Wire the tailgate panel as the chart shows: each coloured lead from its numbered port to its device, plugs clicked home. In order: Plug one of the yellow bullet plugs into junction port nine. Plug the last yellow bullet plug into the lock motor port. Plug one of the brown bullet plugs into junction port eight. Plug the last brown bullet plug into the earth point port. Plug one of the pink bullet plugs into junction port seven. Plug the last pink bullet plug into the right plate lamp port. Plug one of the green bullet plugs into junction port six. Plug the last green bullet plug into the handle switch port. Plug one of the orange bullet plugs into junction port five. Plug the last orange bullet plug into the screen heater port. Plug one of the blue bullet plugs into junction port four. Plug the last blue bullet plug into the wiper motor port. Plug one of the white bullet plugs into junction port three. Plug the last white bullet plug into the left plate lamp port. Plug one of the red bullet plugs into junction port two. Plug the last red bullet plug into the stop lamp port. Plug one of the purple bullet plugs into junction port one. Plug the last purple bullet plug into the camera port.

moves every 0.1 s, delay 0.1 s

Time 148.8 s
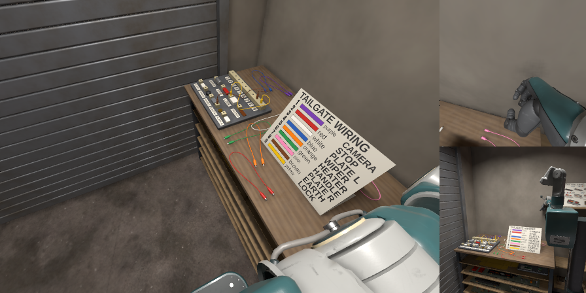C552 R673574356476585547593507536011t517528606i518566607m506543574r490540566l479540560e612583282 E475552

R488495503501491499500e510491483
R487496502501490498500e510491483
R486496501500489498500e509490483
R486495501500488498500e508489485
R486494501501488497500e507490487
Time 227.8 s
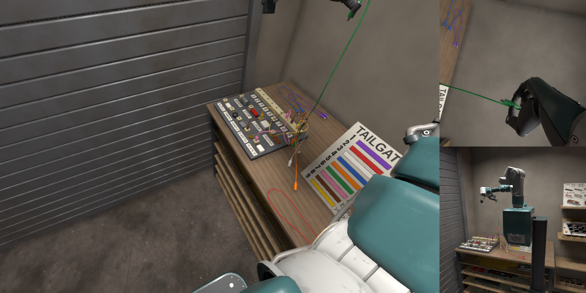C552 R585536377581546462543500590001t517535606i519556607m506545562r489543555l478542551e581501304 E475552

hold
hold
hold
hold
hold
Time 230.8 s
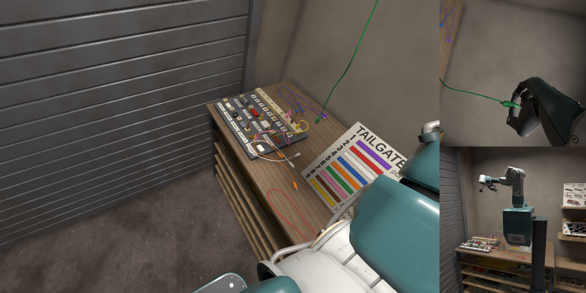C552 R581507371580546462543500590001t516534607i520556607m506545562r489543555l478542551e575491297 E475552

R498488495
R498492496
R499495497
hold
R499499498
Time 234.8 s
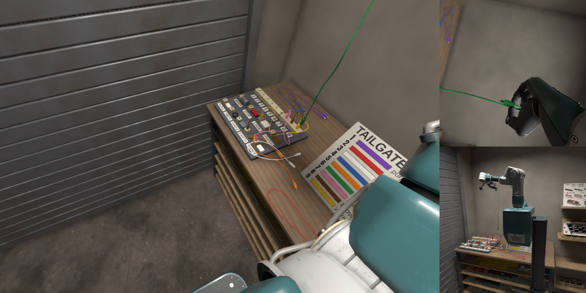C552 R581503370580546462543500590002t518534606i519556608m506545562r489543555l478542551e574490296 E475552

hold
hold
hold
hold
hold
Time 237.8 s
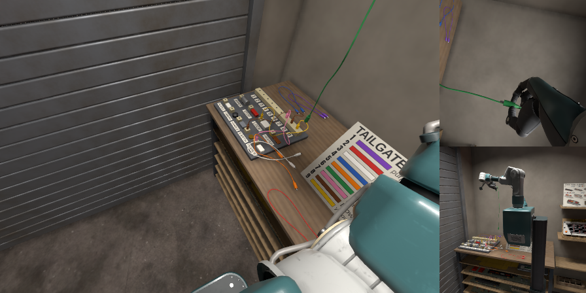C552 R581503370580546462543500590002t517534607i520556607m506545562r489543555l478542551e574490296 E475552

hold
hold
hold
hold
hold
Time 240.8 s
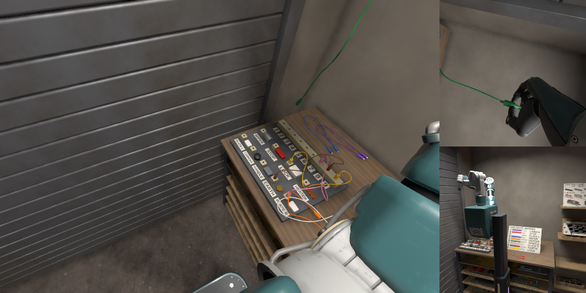C552 R581503369580546462543500590002t517534607i519556608m506545562r489543555l478542551e575490295 E475552

hold
R498499499
hold
hold
hold
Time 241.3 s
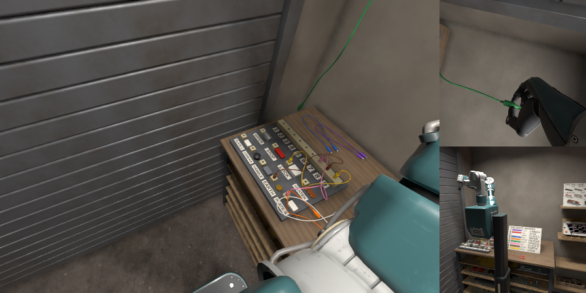C552 R581503370580546462543500590002t517534607i519556608m506545562r489543555l478542551e574490296 E475552

hold
hold
hold
hold
hold
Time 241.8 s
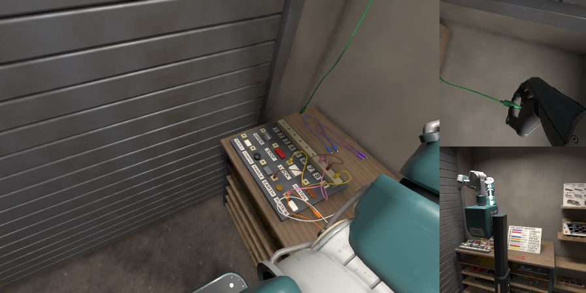C552 R581503370580546462543500590002t517534607i519556608m506545562r489543555l478542551e574490296 E475552

hold
hold
hold
hold
hold
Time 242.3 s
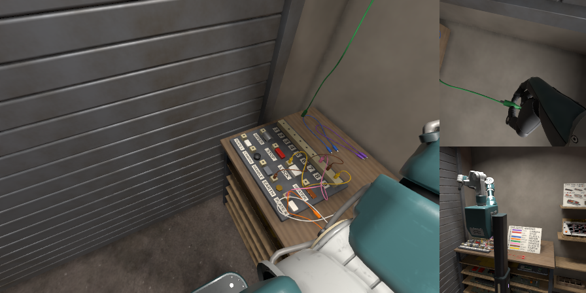C552 R581503370580546462543500590002t517534607i519556608m506545562r489543555l478542551e574490296 E475552

hold
hold
hold
hold
hold
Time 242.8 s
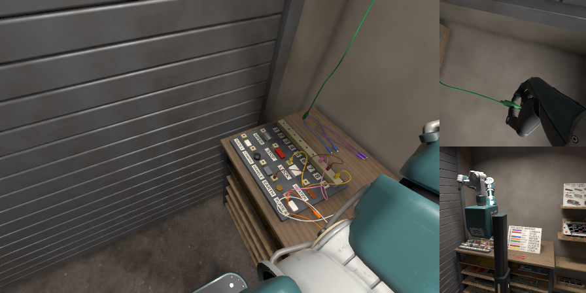C552 R581503370580546462543500590002t517534607i519556608m506545562r489543555l478542551e574490296 E475552

hold
hold
hold
hold
hold
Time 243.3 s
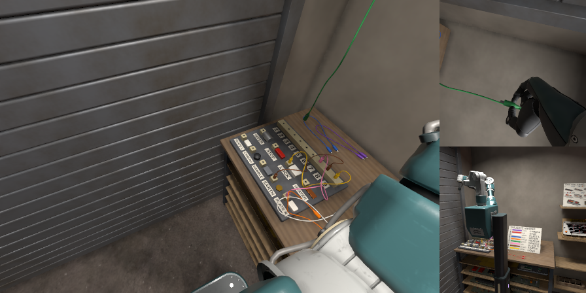C552 R581503370580546462543500590002t517534607i519556608m506545562r489543555l478542551e574490296 E475552

hold
hold
hold
hold
hold
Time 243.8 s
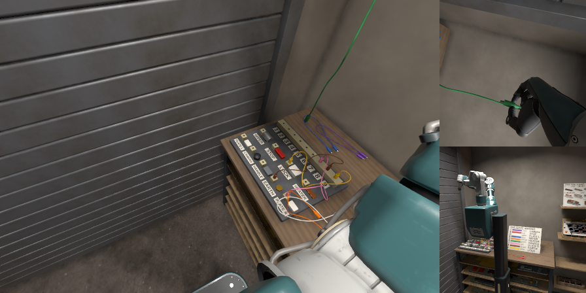C552 R581503370580546462543500590002t517534607i519556608m506545562r489543555l478542551e574490296 E475552

hold
hold
hold
hold
hold
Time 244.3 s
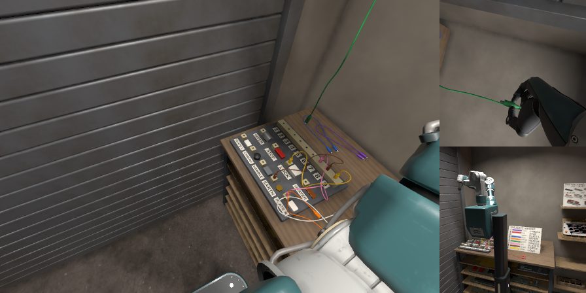C552 R581503370580546462543500590002t517534607i519556608m506545562r489543555l478542551e574490296 E475552

hold
hold
hold
hold
hold
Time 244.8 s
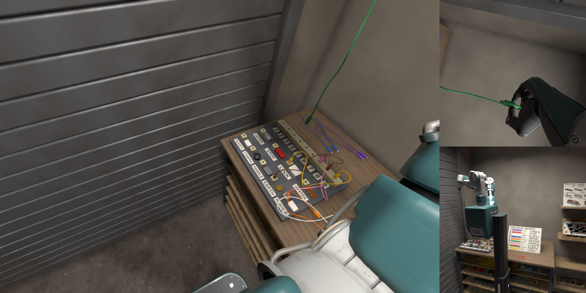C552 R581503370580546462543500590002t517534607i519556608m506545562r489543555l478542551e574490296 E475552

hold
hold
hold
hold
hold
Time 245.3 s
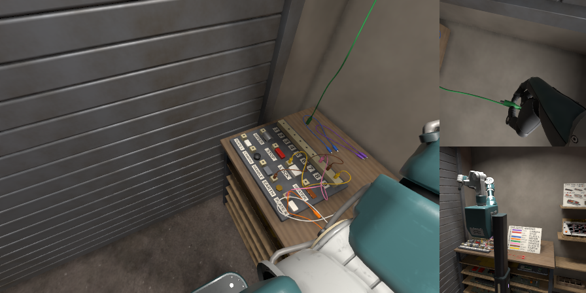C552 R581503370580546462543500590002t517534607i519556608m506545562r489543555l478542551e574490296 E475552

hold
hold
hold
R501499497
R503500497
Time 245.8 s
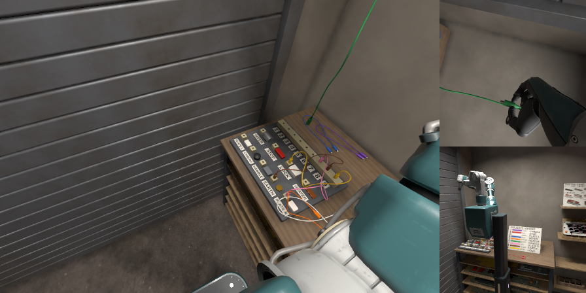C552 R581503370580546462543500590002t517534607i519556608m506545562r489543555l478542551e574490296 E475552

R506501496
R509502495
R513502493
R518503492
R523504491
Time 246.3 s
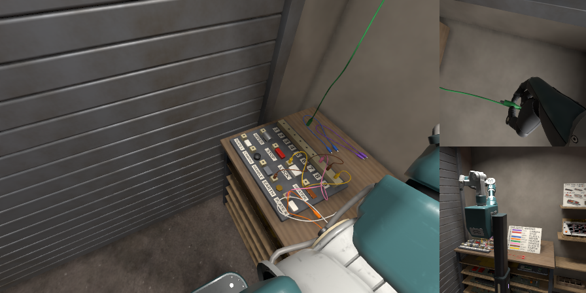C552 R587505368580546462543500590002t517534607i519556608m506545562r489543555l478542551e579491294 E475552

R527505490
R532506488
R536507487
R541508486
R545509484e527511478
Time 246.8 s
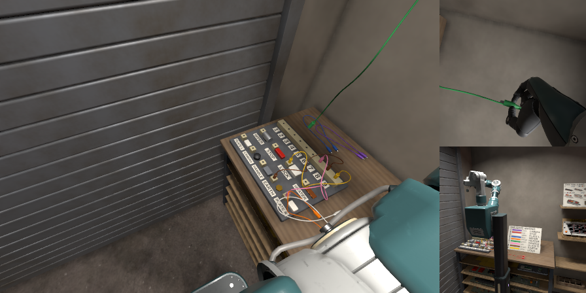C552 R604508363580546462543500590002t517534607i519556608m506545562r489543555l478542551e593497287 E475552

R549511483e528513475
R552513481i502491495e531521476
R554519482i502492495e534530478
R555523483e532532478
R552526484501500499500t501509495i502490494e528532478
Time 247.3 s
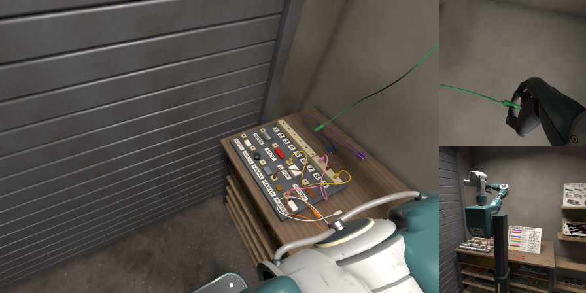C552 R634519354580546462543501590002t517534606i520556608m506545562r489543555l478542551e608508274 E475552

R548529483i501491495e523529478
R541533482e519524475
R535535480t501511494i499490494
R527538479t502513493i502488492
R520540479t502515492i502486491
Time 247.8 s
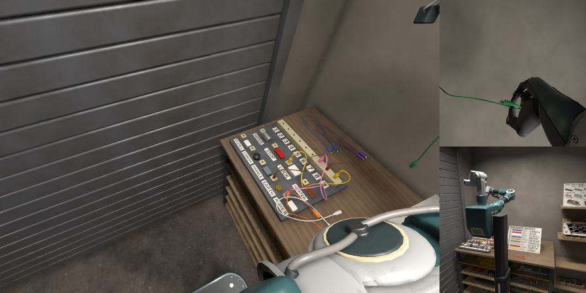C552 R653537345581545463542500591001t516534606i519556608m507545562r489543555l478542551e617519261 E475552

R512542479t502516491i503485490
R505544478t502514492i503486491
R498547480t502513493i502488492
R491549482500501501500t502514492i502486491
R484551486t502516491i502485490
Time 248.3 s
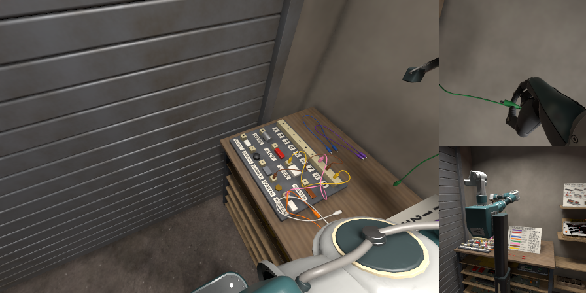C552 R654559336581545462542499591001t516534606i520556608m506545562r489543555l478542551e618522251 E475552

R479552490t503517490i502484489
R475552494
R472550497
R469550500
R468549504
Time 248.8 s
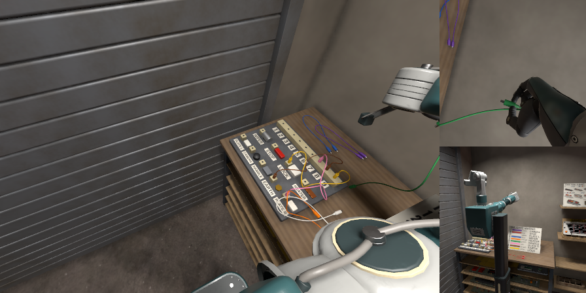C552 R642585333581546462543499590001t517535606i519556607m506545562r489543555l478542551e620527258 E475552

R467549508
R468548512
R470549519499501500500
R473549527
R475550534t502512493i503487492
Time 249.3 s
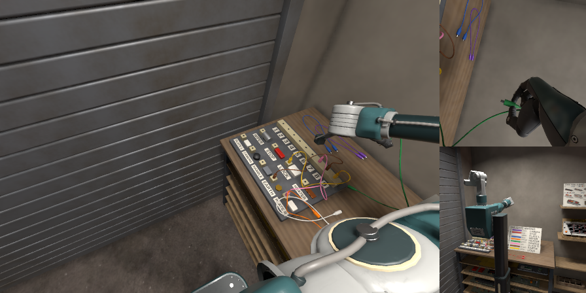C552 R627611341581545462543500590001t517535606i519556607m506545562r489543555l478542551e619544280 E475552

R477549538t502508496i502491495
R477549541
R478548541t501511494i502489493
R480546539t501513493i501487492
R483543535501499501500t502514492i501486491
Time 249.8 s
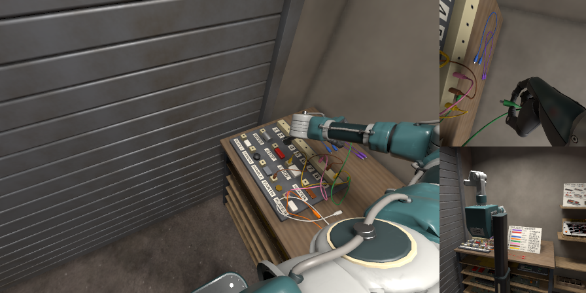C552 R616637362580545461544500590001t516534606i523555608m506545562r489543555l478542551e607570300 E475552

R486538528t503516491i499485490
R490534520t503517490i501484489
R494528511
R498521504
R500513500
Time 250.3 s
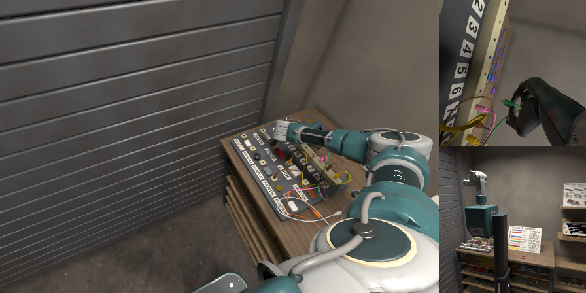C552 R611653371580545462543500590001t516535606i519556608m506545562r489543555l478542551e596583307 E475552

R500507499t502513493i502487492e495502505
Rt502508496i501491495e497500504
Rt502507497i501492496
hold
Ri502492495
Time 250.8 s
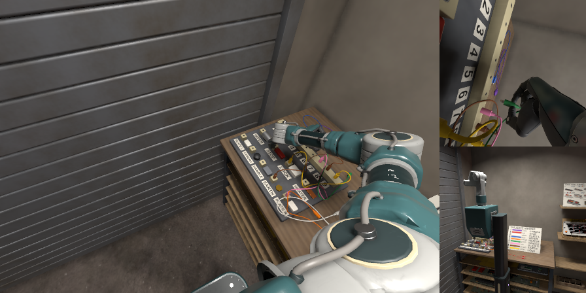C552 R611655372580546462543500590001t517534606i519556608m506545562r489543555l478542551e595583308 E475552

hold
hold
hold
hold
hold
R500504499502500497500
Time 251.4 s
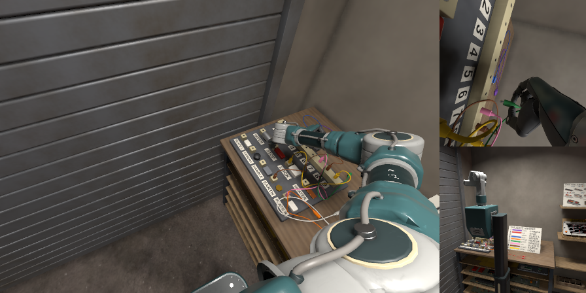C552 R611655372580546462543500590001t517534606i520556608m506545562r489543555l478542551e595583308 E475552

R500510499504500494500
R500515499505500492500
R500516499506500491500
R500515499505500494500
R499512498
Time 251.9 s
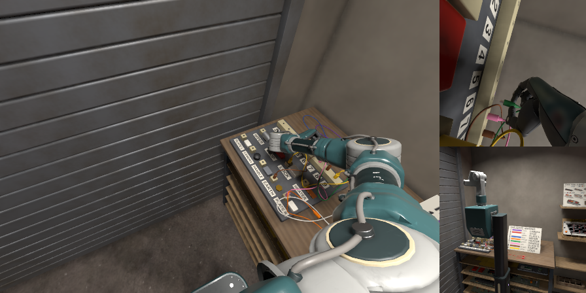C552 R612662372585539465542488590001t517534606i520556608m506545562r489543555l478542551e589591309 E475552

R500508498t501509496
R500507498
R500506499
R499506499
R499505498t502510495i501490495
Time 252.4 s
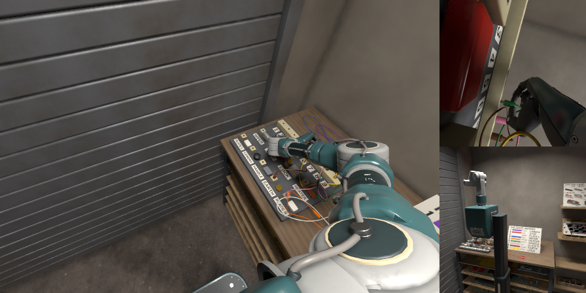C552 R612666372586538466542487590001t516534606i520556608m506545562r489543555l478542551e586593310 E475552

R499503498t502511494i501489494
Rt503513494i502487493
Rt503515492i502486491
Rt504517490i504484489
R499502498500499500500t504518490i504483489
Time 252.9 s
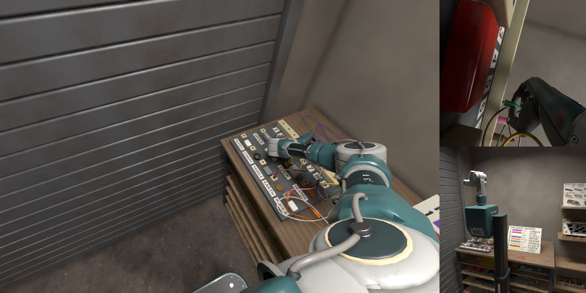C552 R612666372586539466542487590001t515535606i519556608m506545562r489543555l478542551e586594310 E475552

R498503498501499499500
R498504498
R498506499
R498507499
R498508498
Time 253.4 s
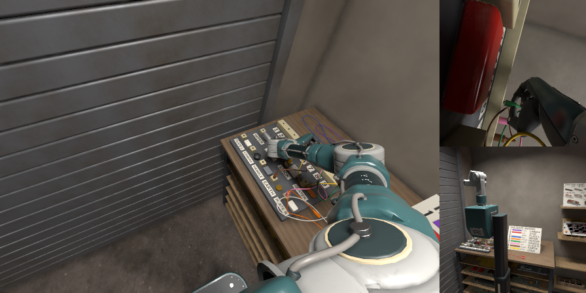C552 R612667373586538467541485590000t514535606i519556608m506545562r489543555l478542551e586595310 E475552

R498509498
R498509498
R499506498
hold
hold
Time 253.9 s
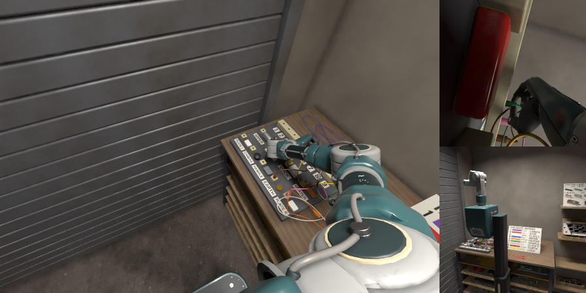C552 R612668373586538467541485590000t514535606i519556608m506545562r489543555l478542551e585596311 E475552

R499506498500500502500
R499506498499500503500
R499507498
R499507498499499501500
hold
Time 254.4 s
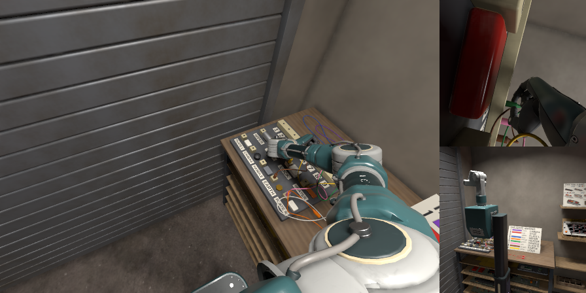C552 R613669373585540467542486590000t513535605i519556608m506545562r489543555l478542551e586595311 E475552

R499507497
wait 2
R499505498500500500500t506515492i503485490m500500501r500499501l500499501
R500503498t505506498i501494495m500499505l501498504
R500501499t505497501i500505499m500499507r501497506l501498506
R500498499t504494501i499509500m500497509r500498509
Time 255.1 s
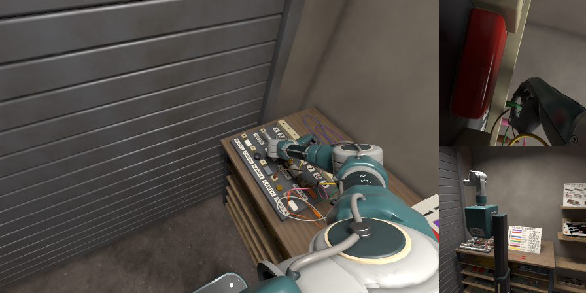C552 R612669373585541467542485590000t513535605i519557607m507544565r490542557l478540553e586595310 E475552

R499497499t504492501i498510501m500500503
R498495499t503493501i499506501m500500505r500500504l500500502
R497492499t501497500i500502500r500500502
R496489499t500501500i500499500l500500502
R495482500
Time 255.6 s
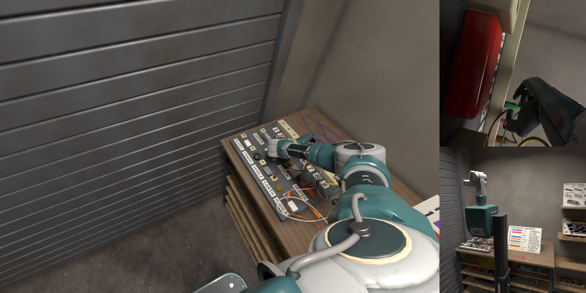C552 R611667373585540467541486590013t518526607i517566608m507543574r490540565l478540558e587593309 E475552

R493475501501502503500l501500501
R495468501503506509500
R499464499506509515500l501499501e521472498
R504464498509512519500
R506468496510514521500
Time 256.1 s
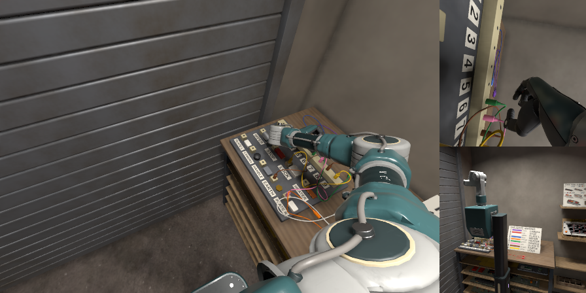C552 R609653373575554463551487585011t518528606i517566608m507543574r490540566l479539559e596582308 E475552

R507471495512515522500
R507472495513516521500
R508472494514516520500
R508474494515516518500
R508474493517517517500
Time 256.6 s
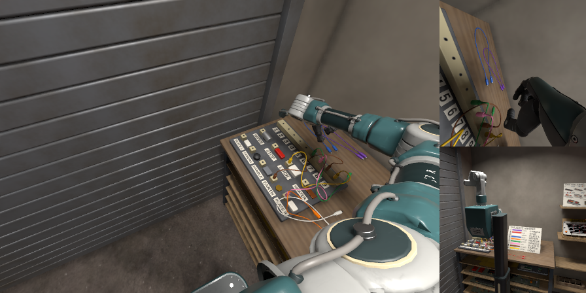C552 R612640371539585464576494565011t518528606i517566608m507543574r490540566l479539560e608568300 E475552

R507475493517518515500
R507474492518519513500
R507476492518519512500
R506476492519519510500
R506477492519520508500
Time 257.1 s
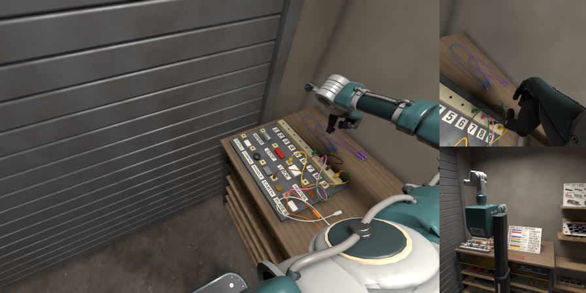C552 R615629369508599486593498536011t518528606i517566608m507543574r490540566l479539560e615554290 E475552

R505477491519521506500
R505478491518521505500
R504480492516519503500
R503484494513516501500
R502488495510512500500
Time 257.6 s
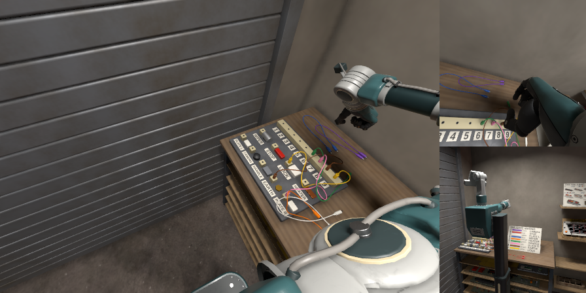C552 R617618367500598518600500501011t518528606i517566608m507543574r490540566l479539560e618544283 E475552

R501492497507508500500
R500495498504504500500
hold
hold
hold
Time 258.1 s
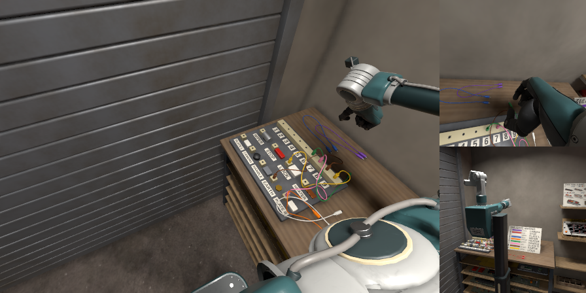C552 R618615367502596526600500491011t518528606i517566608m507543574r490540566l479539560e618543281 E475552

hold
hold
R499500498
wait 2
R499499499
hold
R499498499
R499490498500501500500
R499480498e501501497
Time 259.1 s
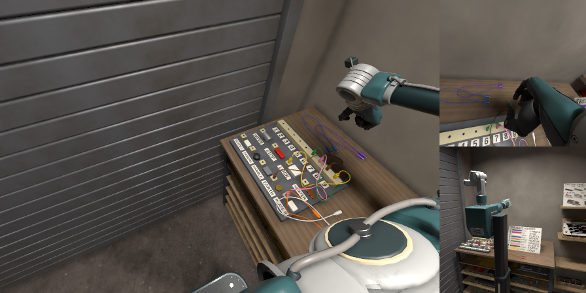C552 R618614367502597526600500490011t518528606i517566608m507543574r490540566l479539560e618543281 E475552

R498468499
R495461502500501500500
R483462512
R469471523500502500500
R459481532
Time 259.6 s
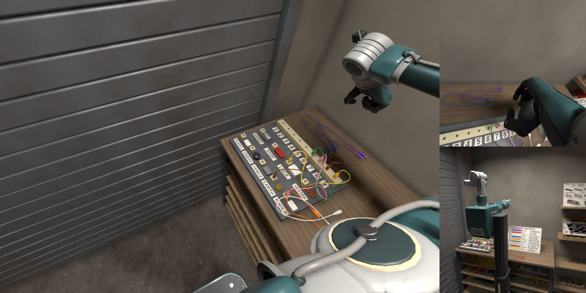C552 R611597372503596526599500488011t518528606i517566608m507543574r490540566l479539560e617548286 E475552

R456488535499502499500
R457492534e466540549
R459493530500502500500e465525543
R464493525e470505535
R470494521e476494527
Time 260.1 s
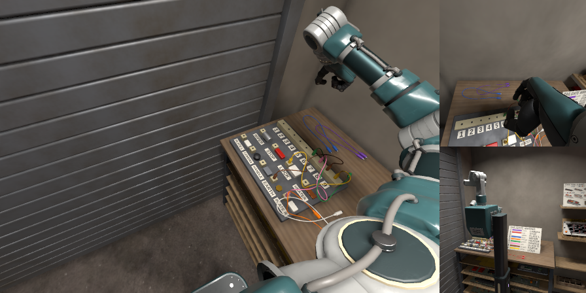C552 R591592388504597525599500486011t518528606i517566608m507543574r490540566l479539560e602564308 E475552

R478494516501501500500e482492519
R484495511e485495515
R490497506e490496510
R494499503
hold
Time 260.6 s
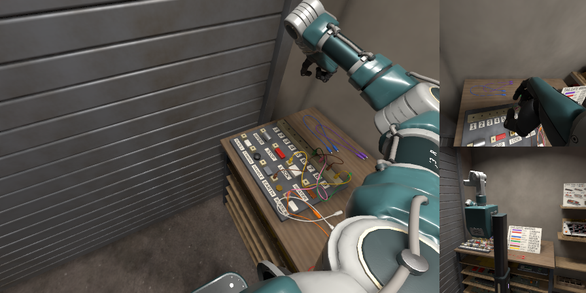C552 R584590395504597525599500485011t518528606i517566608m507543574r490540566l479539560e596560314 E475552

hold
hold
B501501497
B503502487
B506504472
B509506456
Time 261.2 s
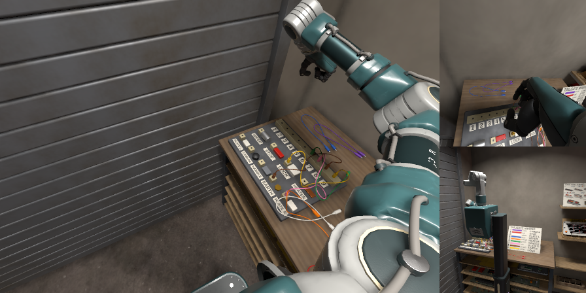C552 R584590395504597525599500485011t518528606i517566608m507543574r490540566l479539560e595561315 E475552

B512508444
B514509434
B516510427
B517511423
B517511423
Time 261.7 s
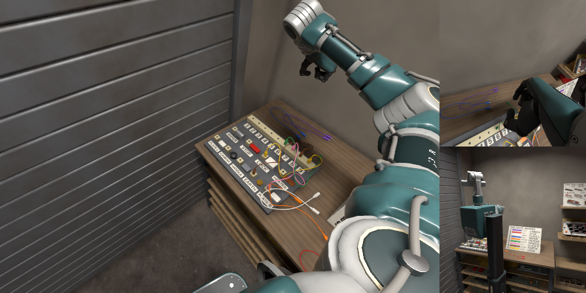C552 R584591395504597525599500485011t518528606i517566608m507543574r490540566l479539560e595561315 E475552

B516510426
B515509432
B513508441
B510506453
B507504467
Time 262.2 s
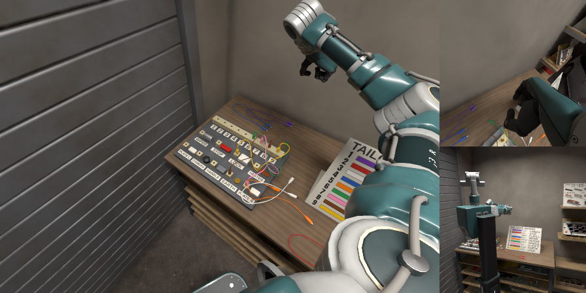C552 R584591395504597525599500485011t518528606i517566608m507543574r490540566l479539560e596561314 E475552

B504503482
hold
hold
hold
hold
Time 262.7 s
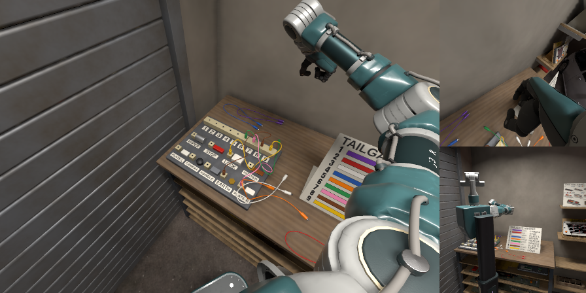C552 R584590395504597525599500485011t518528606i517566608m507543574r490540566l479539560e596561314 E475552

hold
R499510498
R498522498
R498535498
R498544499
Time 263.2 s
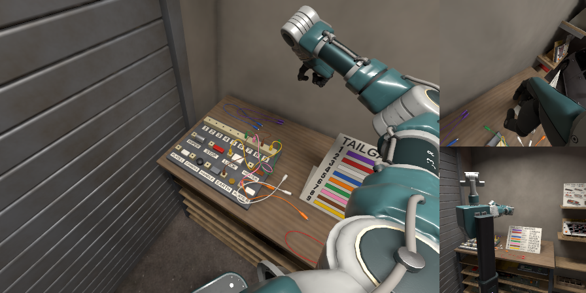C552 R583599395504597525599500485011t518528606i517566608m507543574r490540566l479539560e596563314 E475552

R498555499
R497562499
R497565499e494518501
R497565498e492518502
R497565498
